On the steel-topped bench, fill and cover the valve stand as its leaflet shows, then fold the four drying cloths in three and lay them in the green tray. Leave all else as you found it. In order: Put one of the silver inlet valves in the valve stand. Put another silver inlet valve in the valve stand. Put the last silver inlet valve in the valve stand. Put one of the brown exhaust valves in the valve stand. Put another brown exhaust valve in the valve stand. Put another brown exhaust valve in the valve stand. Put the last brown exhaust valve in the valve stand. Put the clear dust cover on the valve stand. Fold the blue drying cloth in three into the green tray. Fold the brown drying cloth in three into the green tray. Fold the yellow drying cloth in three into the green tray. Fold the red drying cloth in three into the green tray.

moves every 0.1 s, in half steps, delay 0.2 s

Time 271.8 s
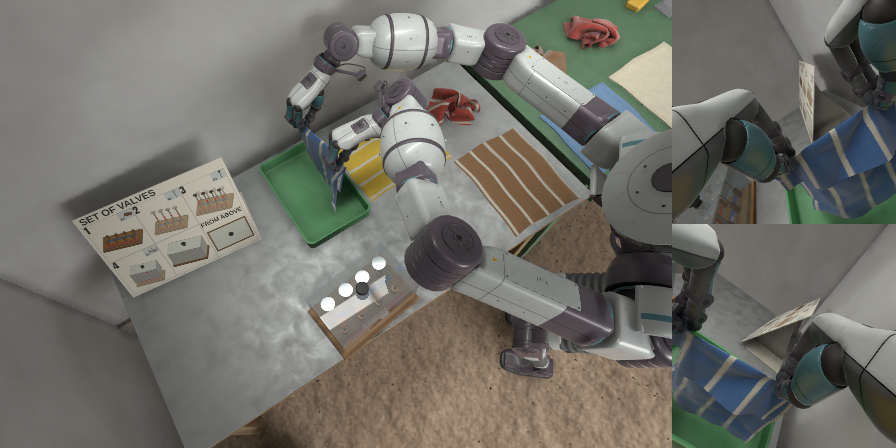C565 R460757452480597485423476441000t521547653i526566655m506562655e597734489 L484759419465592481581539543000t520451654i531436656m506438654e538700328

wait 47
R501500501 L501500501
R503502503 L504502501500498500500
R506504506 L507504504
R507506507 L508508506
R508510506 L507510504
R506514503499498499500 L506514503499500499500
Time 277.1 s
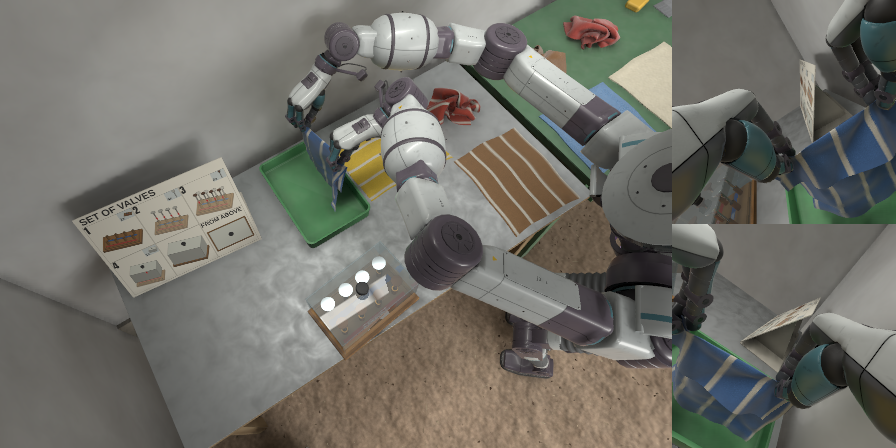C565 R461757453480597485423476441000t521547653i526566655m506562655e598735490 L485759419466592481581539544000t520451654i531436656m506438654e538700329

R500514500 L499514499
R494514497501500499500 L493516496
R492514494501502499500 L489514492501502499500
R489512492500504500500 L487510490501504499500
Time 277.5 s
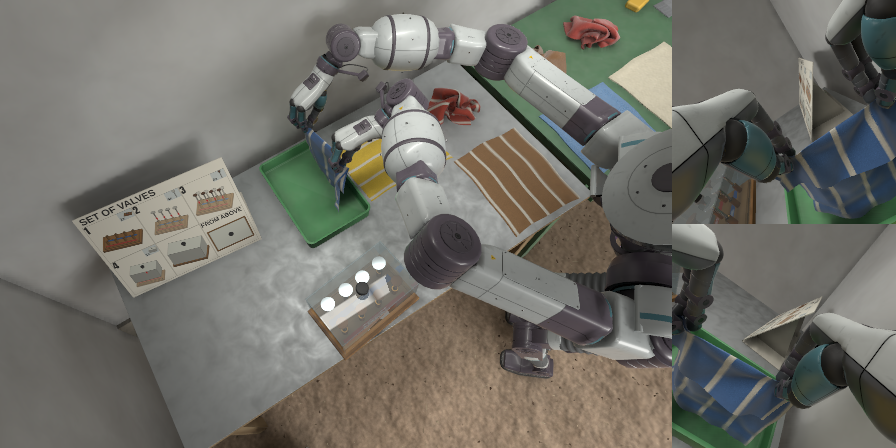C565 R461760454481597485423476441000t521547653i526566655m506562655e598736490 L485762419466592480581539544000t520451654i531436656m506438654e538702329

R489508492 L486506489
R487506490 L486508489500502500500e497498489
R487506493500502500500 L486508492500502500500
R486506492500504500500 L486506492500504500500
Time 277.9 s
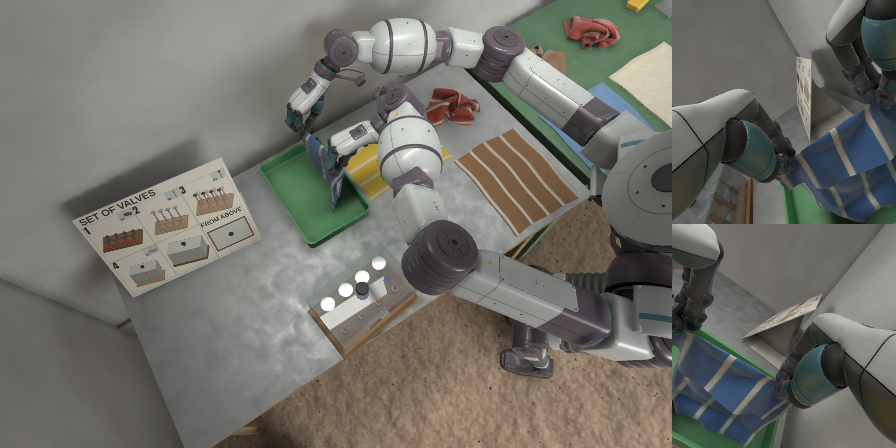C565 R459762452481597485422476442000t521547653i526566655m506562655e597737489 L482764417466592482582538543000t520451654i531436656m506438654e537703327

R486506492 L484506490
R487504490 L486504489
R487504490 L483504489
R486504492 L484504490
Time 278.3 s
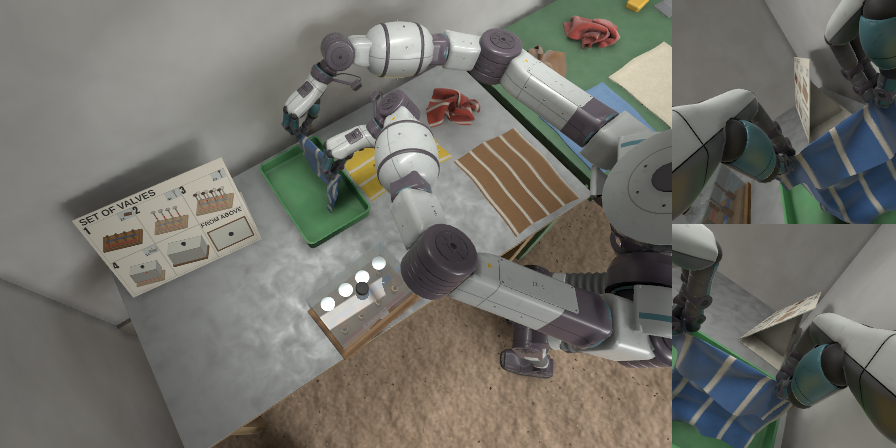C565 R456763450481597485421476443000t521547653i526566655m506562655e594737487 L479765415466592482583538541000t520451654i531436656m506438654e536703324

R486504492e489496489 L484504490
R486504492e489494489 L484502490
R486502492 L484502490
R487504490 L486502489
